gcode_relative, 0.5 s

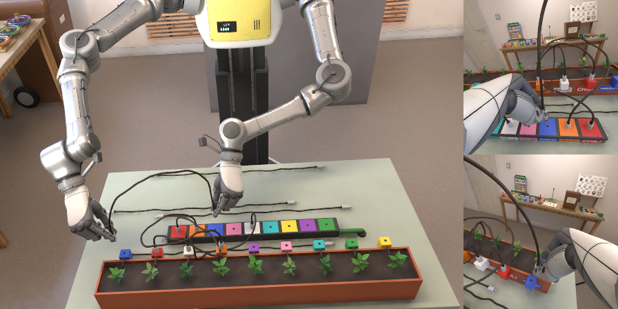R 826 -367 185, 2 46 -89, 100 0 2, 0, tips 16 38 135, 17 60 137, 7 49 68, -12 47 60. L 701 -102 119, 17 -43 -89, -94 -34 -2, 0, tips 17 -40 136, 17 -62 137, 7 -49 67, -11 -47 60. Base. Camera 1483 -14 995, -76 -3 -65, 1 100 -6

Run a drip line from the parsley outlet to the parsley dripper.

T1 G91 G1 X0.1 Y6.7 Z-32.9 A0.0 B0.0 C0.0 S0.0
T2 G91 G1 X1.8 Y-6.2 Z-33.0
T2 M100 (thumb) -1.0 7.0 4.0
T2 M100 (index) -1.3 -6.1 5.0
T2 M100 (ring) 0.0 0.0 -1.1
